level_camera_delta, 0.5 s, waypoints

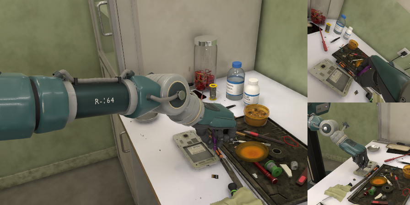R 108 385 481, 11 99 11, 89 -15 42, 0, tips 15 40 125, 24 54 126, 7 56 125, -10 41 61, -21 40 55. Camera 447, -4 49 87, 100 8 0

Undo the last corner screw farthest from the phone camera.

R501500503500572500501t500506498i499497498m500498500r500500500l500500500
